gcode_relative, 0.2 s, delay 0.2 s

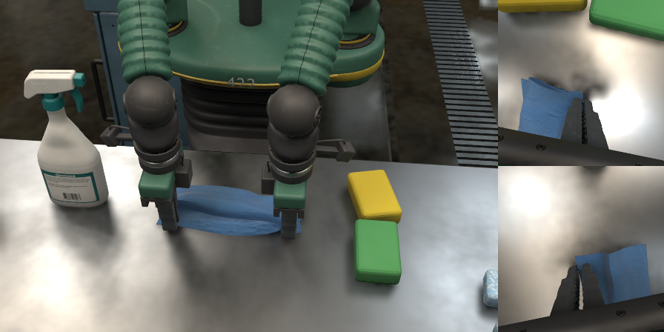R 513 -86 5, -5 0 -100, -100 0 5, 8. L 512 116 3, -5 0 -100, 100 1 -5, 3. Base. Camera 1203 131 786, -73 -9 -68, -11 99 -1

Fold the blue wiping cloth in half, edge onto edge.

T1 G91 G1 X-1.9 Y-0.9 Z-0.4 A-0.2 B0.2 C0.0 S0.0
T2 G91 G1 X-2.2 Y-0.4 Z0.0 A-0.3 B0.0 C0.0 S5.7
